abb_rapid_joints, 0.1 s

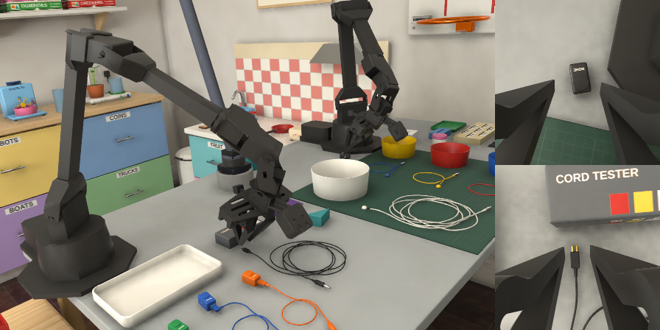R joints 40 17 110 15 71 34, 278 -225 26, -38 0 -93, 2 100 -1, 20. L joints 30 -10 146 21 70 28, 141 343 43, -51 -10 -85, -17 99 -1, 37. Camera 841 -723 436, -70 64 -33, 69 72 -8
T_ROB_R: MoveAbsJ [39.7,17.1,110.3,14.8,70.7,33.6], vmax, fine, tool0;
T_ROB_R: g_MoveTo 20.3;
T_ROB_L: MoveAbsJ [30.1,-10.1,146.2,21.2,69.9,27.9], vmax, fine, tool0;
T_ROB_L: g_MoveTo 36.7;

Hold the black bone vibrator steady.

T_ROB_L: MoveAbsJ [30.1,-9.8,146.3,21.4,69.7,27.9], vmax, fine, tool0;
T_ROB_L: g_MoveTo 37.2;
